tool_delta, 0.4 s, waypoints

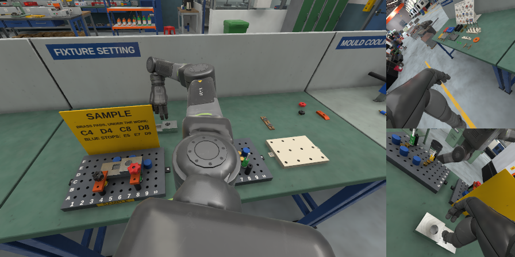R -133 456 601, 0 100 0, 12 0 -99, 26, tips 15 25 124, 24 66 125, 6 67 125, -10 40 66, -22 40 60. L -453 128 -174, 0 100 0, 99 0 -17, 96, tips 15 12 123, 21 -106 124, 4 -106 125, -13 -107 122, -28 -104 102. Base. Head -80 42. Camera 558, 1 67 74, 100 -1 0

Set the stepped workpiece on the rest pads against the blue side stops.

R498502499500500500488t500506500i500493500m500494500l500500500 L500500500500500500500 B500500500 E501500
